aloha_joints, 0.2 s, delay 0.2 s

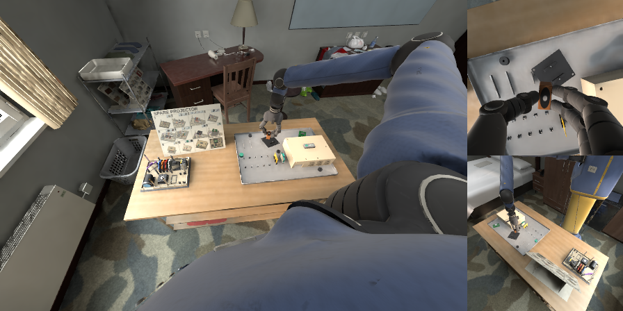R joints 97 65 -121 98 -65 -1 -112, 685 -566 922, 1 -1 -100, -59 -80 0, 19, tips 0 -21 176, 15 20 178, -15 20 178. Torso joints 844. Base. Head -26 53. Camera 123 -42 1652, 54 -26 -80, -43 -90 0
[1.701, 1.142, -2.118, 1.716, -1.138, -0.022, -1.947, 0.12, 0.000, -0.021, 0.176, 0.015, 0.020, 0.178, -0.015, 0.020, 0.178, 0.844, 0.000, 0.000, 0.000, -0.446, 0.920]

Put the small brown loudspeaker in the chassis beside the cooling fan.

[1.679, 1.028, -2.065, 1.843, -1.167, -0.055, -1.771, 0.03, 0.000, -0.009, 0.171, 0.015, 0.011, 0.175, -0.015, 0.009, 0.174, 0.842, 0.000, 0.000, 0.000, -0.445, 0.920]
